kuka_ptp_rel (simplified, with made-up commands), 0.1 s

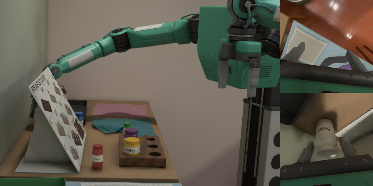R joints 74 51 -96 62 103 -45 -29, 747 -446 63, 36 24 -90, -55 83 0, 68. L joints 130 87 -116 111 97 -102 25, 448 514 356, 0 0 -100, 0 100 0, 110. Torso joints 705. Base. Camera 1140 1410 547, -42 -89 -19, -91 42 4

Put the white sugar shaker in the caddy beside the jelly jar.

R: PTP_REL {A1 0.00, A2 -0.20, A3 0.06, A4 -0.35, A5 0.14, A6 -0.26, A7 -0.21}
R: GRIP(41.7)
